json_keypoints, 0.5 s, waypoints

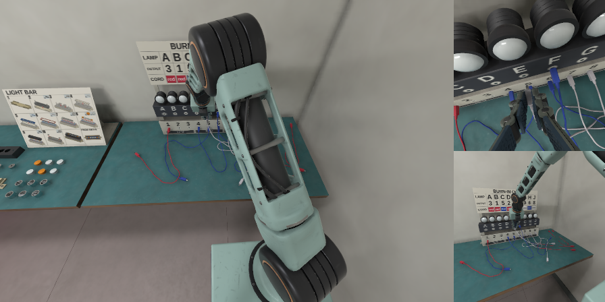R 683 185 166, 50 -2 -87, -3 -100 1, 11. Camera -3 130 708, 64 -4 -77, -6 -100 0
{"arm": {"points": [623.1, 187.7, 270.2, 683.0, 200.9, 165.9, 682.2, 170.1, 166.1]}}

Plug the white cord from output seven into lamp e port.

{"arm": {"points": [627.7, 188.0, 272.6, 687.5, 199.2, 168.4, 687.1, 173.5, 168.6]}}
